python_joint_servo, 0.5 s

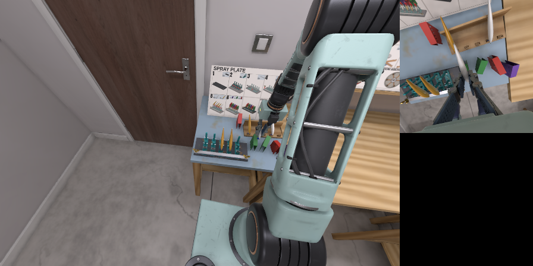R joints -3 33 -14 111 12 37 -22, 485 -63 134, 1 0 -100, 8 -100 0, 13. Torso joints 434. Base. Camera -8 149 741, 57 11 -81, 19 -98 0
arm.servo_j([-0.058, 0.578, -0.240, 1.936, 0.216, 0.646, -0.392])
arm.gripper.move(0.013)
torso.move(0.434)
base.move(0.000, 0.000, 0.000)

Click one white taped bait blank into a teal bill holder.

arm.servo_j([-0.233, 0.522, -0.219, 2.146, 0.232, 0.496, -0.213])
arm.gripper.move(0.000)
